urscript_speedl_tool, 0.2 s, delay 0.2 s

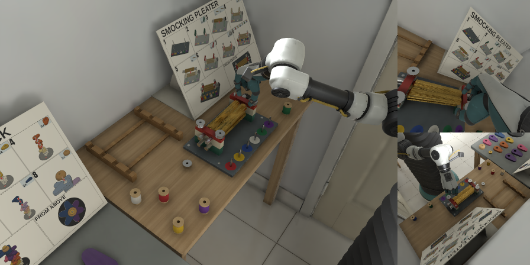R 158 659 799, 0 100 1, -54 -1 84, 22, tips 15 21 124, 15 73 125, 6 43 75, -10 40 66, -22 39 60. Base. Camera 789, 2 71 70, 100 -3 0

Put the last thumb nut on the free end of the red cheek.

speedl(in_tool([0.218, 0.004, -0.001, 0.01, 0.03, -0.86]), a=5)
rq_move(195)
set_thumb([0.000, 0.000, 0.000])
set_index([0.000, 0.000, 0.000])
set_middle([0.000, 0.000, 0.000])
set_ring([0.000, 0.000, 0.000])
set_little([0.000, 0.000, 0.000])
set_base([0.000, 0.000, 0.00])
